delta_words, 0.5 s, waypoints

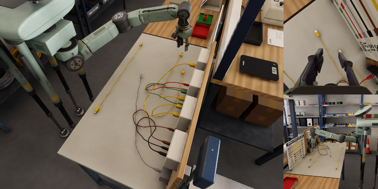R 264 691 919, 18 98 11, 55 -1 -84, 46. Base. Camera 1664, 0 79 61, 100 0 0

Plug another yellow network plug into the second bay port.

R right 24 down 90 away 99 ccw 24
